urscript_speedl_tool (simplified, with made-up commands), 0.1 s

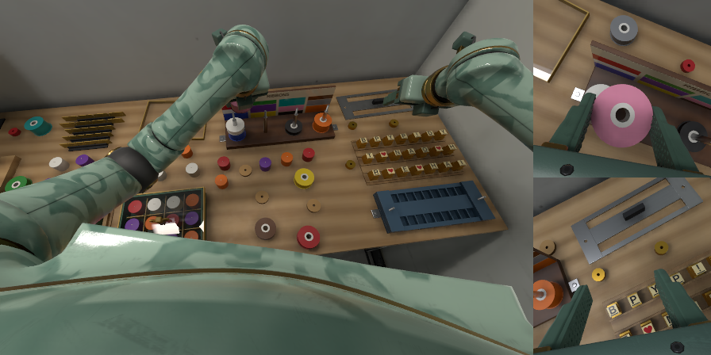R 341 392 398, 7 82 56, 99 0 -13, 65. L -67 401 415, -13 87 48, 96 0 27, 54. Base. Camera 568, 0 90 43, 100 0 0

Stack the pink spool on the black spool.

right: speedl(in_tool([0.000, 0.000, 0.000, 0.00, 0.00, 0.00]), a=5)
right: rq_move(105)
left: speedl(in_tool([-0.032, 0.219, -0.089, -0.30, -0.01, 0.52]), a=5)
left: rq_move(144)
set_base([0.000, 0.000, 0.00])
